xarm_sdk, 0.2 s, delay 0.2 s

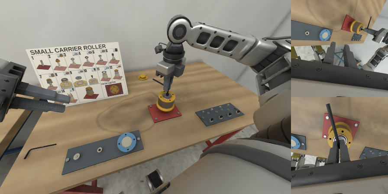R 364 -267 157, 0 0 -100, 28 -96 0, 5. L 352 78 239, 0 -71 -71, 0 -71 71, 22. Base. Camera 113 -37 421, 64 -32 -70, -45 -89 0
right.set_servo_cartesian([364.2, -267.5, 157.3, 179.8, 0.1, 16.2])
right.set_gripper_position(41)
left.set_servo_cartesian([352.5, 78.1, 239.4, 135.0, 0.0, -0.2])
left.set_gripper_position(168)
base.move(0.0, 0.0, 0.0)

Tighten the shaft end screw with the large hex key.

right.set_servo_cartesian([363.9, -268.3, 151.0, 179.6, -0.1, 12.1])
right.set_gripper_position(0)
left.set_servo_cartesian([352.5, 78.1, 239.5, 135.0, -0.1, -0.1])
